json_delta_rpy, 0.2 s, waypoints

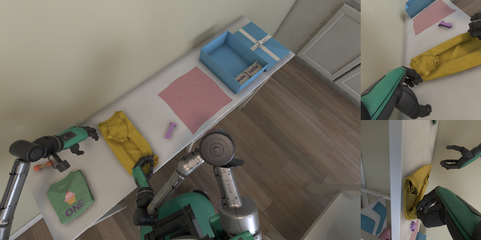R 451 -49 36, 48 -68 -56, 81 58 0, 0, tips 15 45 122, 21 55 125, 4 53 124, -13 50 122, -27 52 109. L 618 159 82, -7 11 -99, -54 83 14, 60, tips 15 -10 124, 21 -84 125, 4 -85 125, -13 -85 122, -27 -84 111. Base. Camera 339 -132 759, 31 -15 -94, -42 -91 1

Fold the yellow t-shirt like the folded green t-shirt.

{"right": {"position": {"x": -4.2, "y": 3.1, "z": -3.9}, "rotation": {"roll": 1.6, "pitch": 1.3, "yaw": -2.0}, "thumb": {"thumb_x": 1.5, "thumb_y": 3.3, "thumb_z": -0.8}, "index": {"index_x": -0.5, "index_y": -4.6, "index_z": -2.0}, "middle": {"middle_x": 0.0, "middle_y": 0.2, "middle_z": -0.2}, "ring": {"ring_x": 0.0, "ring_y": 0.3, "ring_z": 0.0}, "little": {"little_x": 0.1, "little_y": 0.0, "little_z": 0.0}}, "left": {"position": {"x": 0.1, "y": -0.1, "z": -0.2}, "grip": 0.63, "thumb": {"thumb_x": 0.1, "thumb_y": 0.7, "thumb_z": 0.0}, "index": {"index_x": 0.0, "index_y": 0.8, "index_z": 0.0}, "middle": {"middle_x": -0.2, "middle_y": -0.3, "middle_z": 0.0}, "ring": {"ring_x": 0.0, "ring_y": 0.2, "ring_z": 0.0}, "little": {"little_x": -1.0, "little_y": -3.4, "little_z": -1.6}}}
